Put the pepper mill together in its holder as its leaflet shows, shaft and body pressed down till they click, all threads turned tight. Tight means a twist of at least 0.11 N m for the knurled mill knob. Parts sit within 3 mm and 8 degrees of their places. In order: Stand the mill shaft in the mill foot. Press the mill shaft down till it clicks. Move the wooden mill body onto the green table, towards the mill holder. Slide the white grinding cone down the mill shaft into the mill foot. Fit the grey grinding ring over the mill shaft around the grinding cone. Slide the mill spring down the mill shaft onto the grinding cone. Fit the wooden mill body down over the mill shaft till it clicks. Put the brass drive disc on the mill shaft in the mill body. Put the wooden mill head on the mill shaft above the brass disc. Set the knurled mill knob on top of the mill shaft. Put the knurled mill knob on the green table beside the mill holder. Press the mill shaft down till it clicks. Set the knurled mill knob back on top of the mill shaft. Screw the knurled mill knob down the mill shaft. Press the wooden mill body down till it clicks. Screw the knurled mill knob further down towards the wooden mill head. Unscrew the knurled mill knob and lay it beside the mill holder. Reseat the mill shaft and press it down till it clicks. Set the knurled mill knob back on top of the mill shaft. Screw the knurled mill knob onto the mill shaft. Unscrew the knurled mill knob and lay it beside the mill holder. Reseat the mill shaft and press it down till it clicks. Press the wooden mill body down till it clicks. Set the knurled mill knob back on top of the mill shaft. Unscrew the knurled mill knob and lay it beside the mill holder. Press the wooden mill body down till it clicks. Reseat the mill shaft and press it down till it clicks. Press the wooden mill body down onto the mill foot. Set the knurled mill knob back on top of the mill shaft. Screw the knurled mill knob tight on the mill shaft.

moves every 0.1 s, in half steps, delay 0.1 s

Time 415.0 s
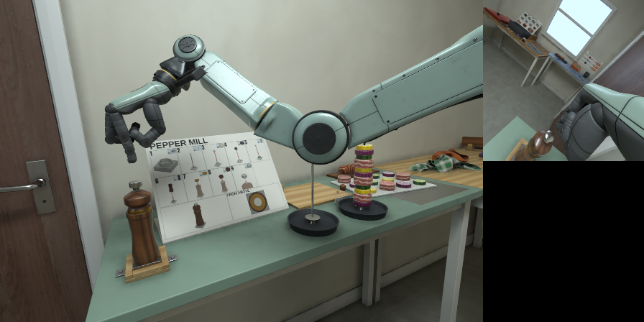C511 R441517372487599493412485454000t527552597i524556648m508553590r487548580e538513365

Ri499503501
Rt500501509i499512504m500500505
Rt498493532i499529506m499502524
Rt495465550i503552503m498527549
Rt493438540i504550499m500564552
Rt495443519i506540495m501562533
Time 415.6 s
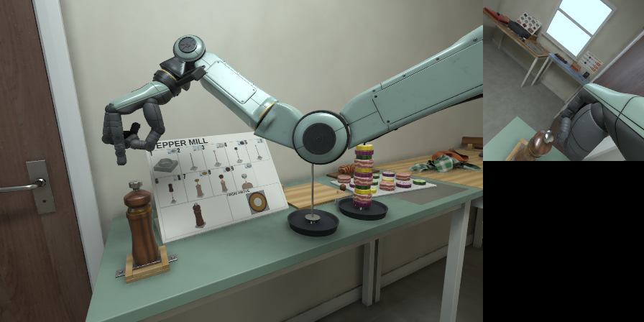C511 R441517372487599493412485454026t524535639i524596654m506564629r487548580e538513365

Rt498467502i506521495m502546510
Rt500489499m501520501
Rt500496499m501509500
hold
R500500500500498500500t499502501i500501500m500499500
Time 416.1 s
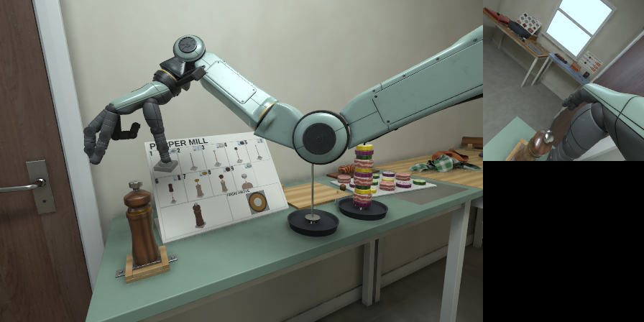C511 R441517372487599493412485454115t520488648i530621651m508625650r487548580e538513365

R500502500502494499500t499506501i500498499m500495500
R500502500503488497500t500510501i500494499m500491500
R499502498503486497500t500511501i500491500m500489500
R498504501503486497500i500491500m500489500
R500504500505486496500t500506500i500490500m500489500
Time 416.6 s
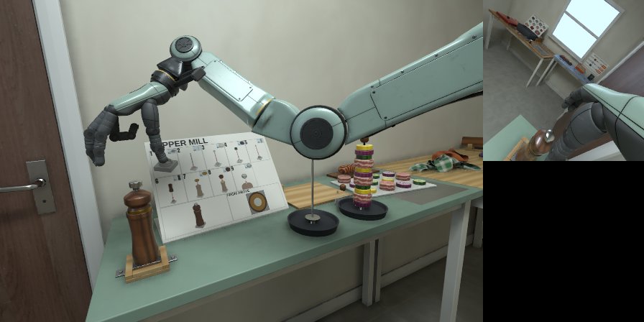C511 R441518372489599494417488446097t519498649i530613650m508615650r487548580e536509366

R500504500503486495500t500503499i500490500m500489500
R499502498502486496500t500502498i501490500m500489500
R499502498503486497500t500505499i500490500m500489500
R500504500503486497500t500508500i500490500m500489500
R500504500502486496500t500510500i500489500m500489500
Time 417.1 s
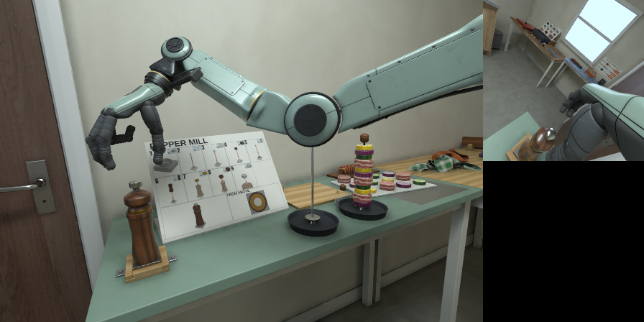C511 R441519372493600496424492436075t519504649i531599650m508599650r487548580e534504367

R500504500503488495500t500511500i500489500m500489500
R497502500505488496500t500510500i500494500m500495500
R497504500503486497500t500510500i500496500m500496500
R500504500503486497500t500511500m500498500
R500508500503486497500t500501499i500497499m500497499
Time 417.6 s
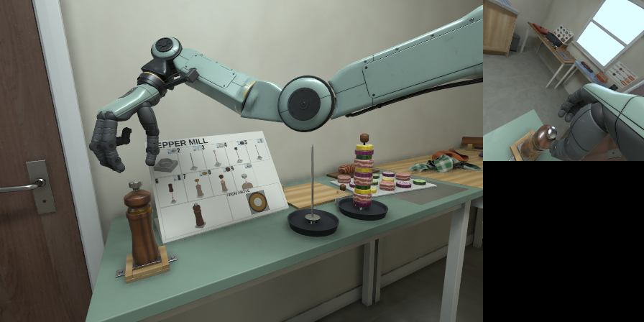C511 R440520372498600498433497426048t519519649i531586650m508586650r487548580e532496367

R500510500503488497500t500505499i500496499m500495499r500501498
R500516500502492499500t500502500i500500499m500499500r500501500
R500518500t500502500i500501500
R500518500t501507500i500498500m500499500r500500499
R500518500t500502500i500501500m500501500r500499500
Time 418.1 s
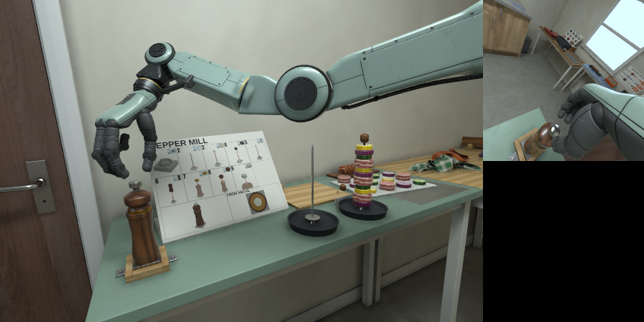C511 R441525372499600500440500420038t520526648i531583649m508583650r487549580e531493367

R500518500t500504500i500499500m500499500
R500516500t499498500i500502500m500502500
R500516500
R500514500
R500512500
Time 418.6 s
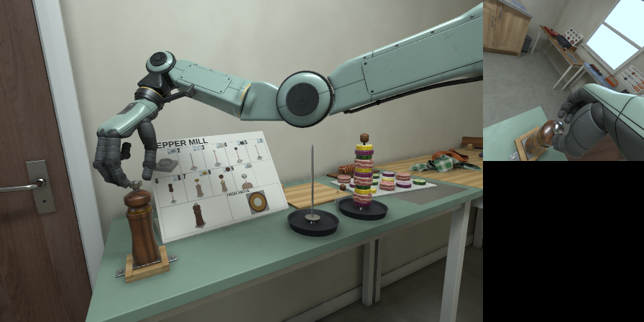C511 R441529372499600500440500420037t519528648i531584649m508584650r487548579e531496367

R500510500
hold
hold
hold
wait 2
R503504500t500503500i500498500m500497500
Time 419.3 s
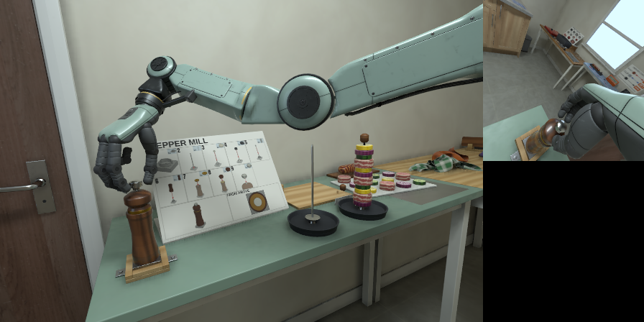C511 R440531372499600500440500420037t519528648i531584649m508584650r487548579e531496367

Rt500502500i500501500m500499500
Rt501506499i500498500m500497499r500501499
R500500500t500502500m500498500r500500501
R500498500i500500501m500499500r500500501
Rt500506499i500498500m500497500r500500498
R500498500t500500501m500500501r500501500
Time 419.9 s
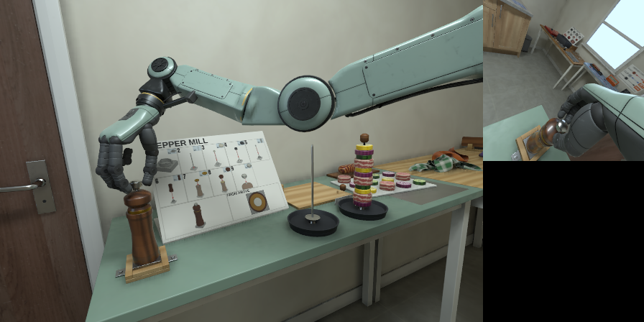C511 R441531372499600500440500420031t520532648i531583650m508581649r487548580e532497367

R500498500t500503500m500498500r500500499
Rt500497501m500501500r500500502
Rt500498500
Rr500500501
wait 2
Rt500504500i500498500m500497500
Rt500505500i500497500m500496500
Ri500497500m500496500
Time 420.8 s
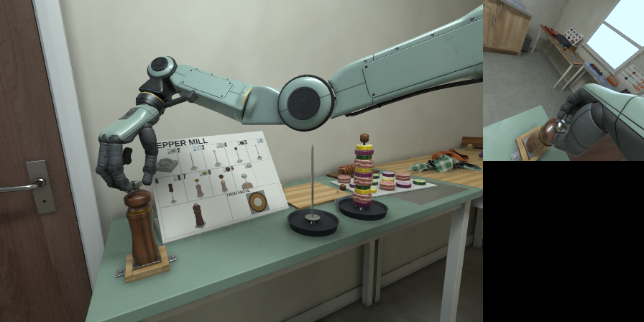C511 R441531372499600500440500420027t520533649i531579650m508579649r487549580e532497367

Rt500504500i500496500m500496500
Rt500504500m500496500
Rt500501500i500496500m500496500
Ri500501500m500500501
Rt500501499i500501500m500500499r500500499
Rm500501499r500500498
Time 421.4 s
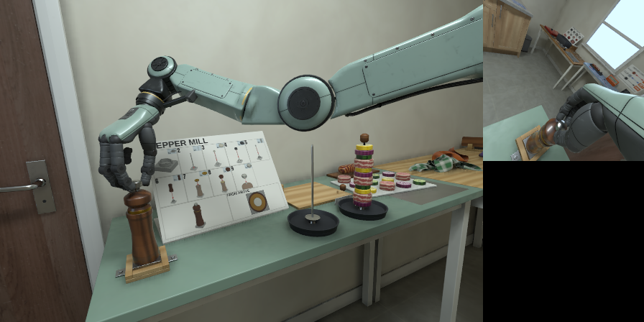C511 R441531372499600500440500420020t520537649i531576650m508575650r487549580e532497367

hold
Rt500501500m500499500
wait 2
Rt500505499i500498500m500498499r500500499
Rt501510497i499496499m500495498r500500497
Rt501515496i499493498m500493497r500500496
hold
Rr500500497
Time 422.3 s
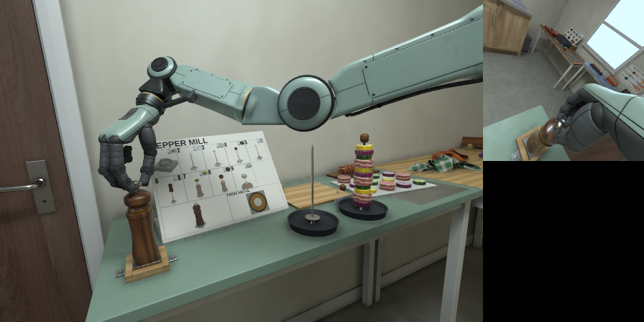C511 R441531372499600500440500420016t520539648i530575649m508574649r487549575e532497367

Rr500500497
R500496500r500501497
R500492500r500501497
R502492499
R502494499r500501497
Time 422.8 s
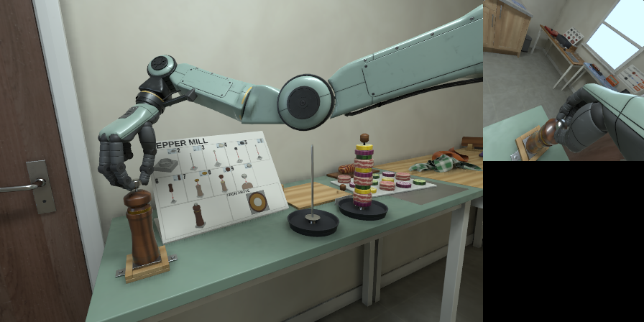C511 R441530372499600500440499420016t520540648i531575649m508574649r487550570e531497367

R500496500
hold
Rr500501499
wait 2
Rt501521493i498490497m499489496r500500501
Rt503531488i498485495m499485494
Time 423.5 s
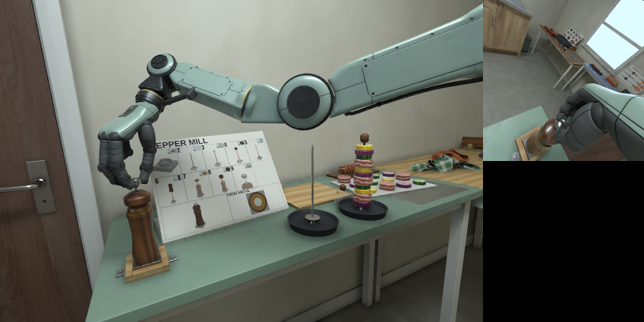C511 R441530372499600500440499420016t520540648i531575649m508574649r487551568e531496367

R501500502t503531487m499484493
R501502502t503532487i498484495m499484493r500501499
R501504502i497484494
R501506502
R500506500500500497500
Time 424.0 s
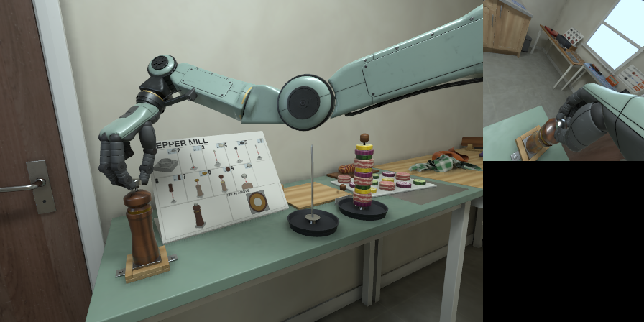C511 R441530372499600500440499420014t520541648i531574649m508573649r487552567e532497367

R500504500
R500504500
R500506500
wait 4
R498506501
R498508501
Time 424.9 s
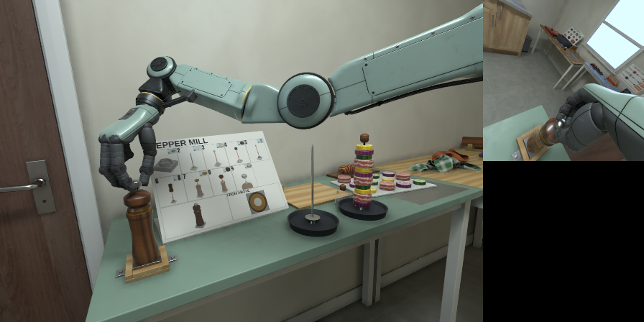C511 R441531372500600500440500420014t520541648i531574649m508573649r487552567e531496367

R498510501
R500514500
R500516500
R500518500
R500520500
hold
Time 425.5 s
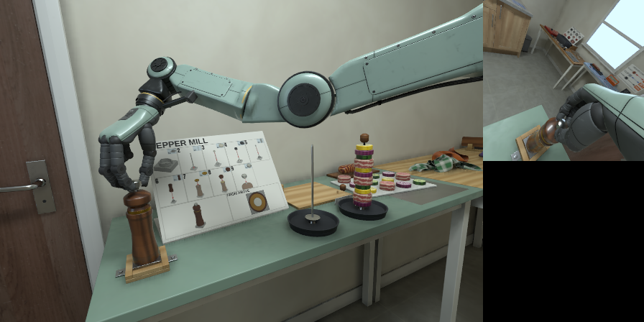C511 R441531372500600500440500420014t520541648i531574649m508573649r487552567e531496367

R500520500
hold
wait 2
R498514501
R500510500
R500504500
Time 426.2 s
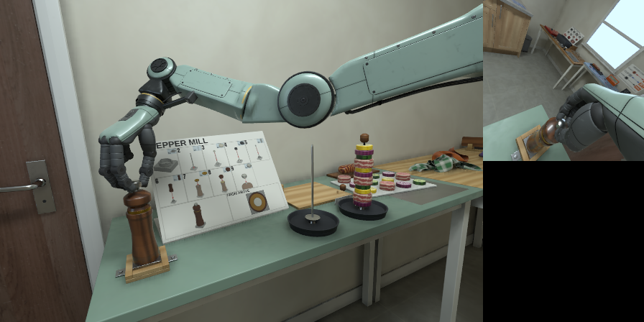C511 R441532372500600500440500420013t520541648i531575649m508572649r487552567e531496367

R500500500
R500498500
R500494500
R500492500
R501492502
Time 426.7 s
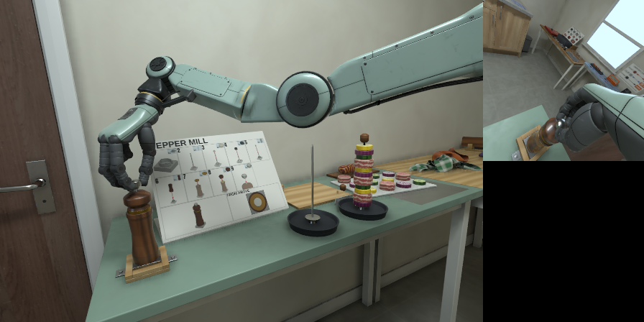C511 R441531372500600500440500420013t520541648i531575649m508573649r487552567e531495367

hold
R500498500
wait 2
R500500500501514502500
R500500500501530502500
R502502499500542500500
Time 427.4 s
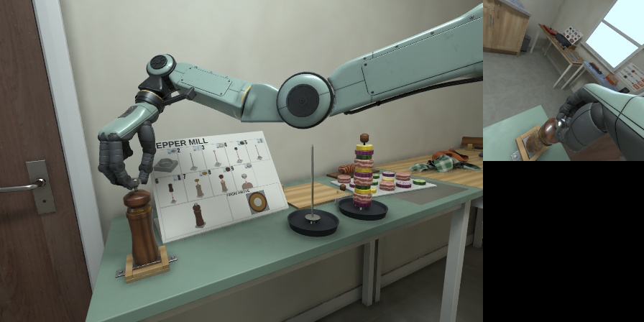C511 R440530372500600500436500423013t520541648i531575649m508573649r487552567e532497367

R502502499500548500500
R502502499500550500500
R502502499500550500500
R502502499502542499500t503531487i497483494m500486494
R500504500502532499500
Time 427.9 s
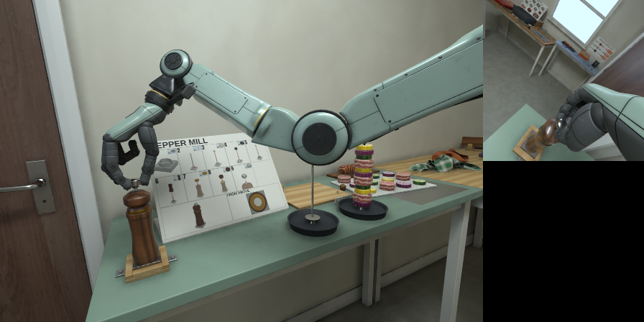C511 R441530372500600500409499459013t520541648i531575649m508573649r487552567e537514362

R500506500500518500500
R500508500
R500510500
R500514500
R500516500
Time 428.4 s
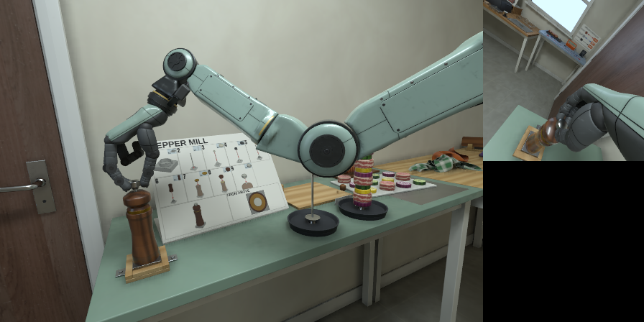C511 R441531372499600500404499474013t519541648i531574649m508573649r487552567e539518359

R500518500
R500520500
R500522500
hold
hold
hold
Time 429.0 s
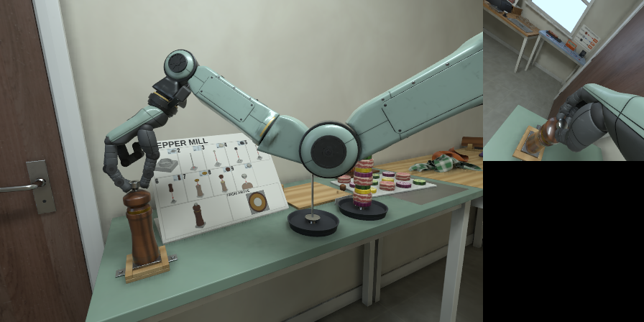C511 R441532372499600500404499473013t519541648i531574649m508573649r487552567e539518359

R500514500
R500510500500502497500
R500510500500518497500
R502510499500538497500
R502510499500554497500t505531487i496483494
R500510497502566499500
